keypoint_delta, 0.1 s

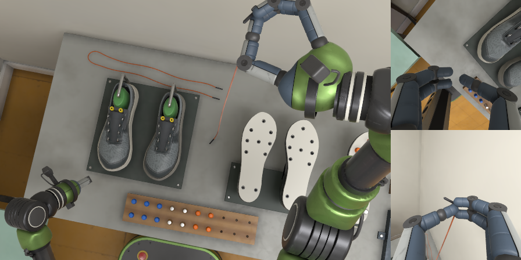R 65 526 220, -63 7 77, 71 -35 61, 0, tips 0 -4 128, 12 5 131, -12 4 130. L -371 1271 -3, -8 99 9, 86 2 51, 10, tips 0 14 129, 12 -13 131, -12 -13 131. Base. Camera 1452, -1 99 13, 100 1 0

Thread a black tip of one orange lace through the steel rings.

R494494486501500500501500500t500502499i500497498m500498498 L500500500503500502496500498t500500500i500500500m500500500 B500500500
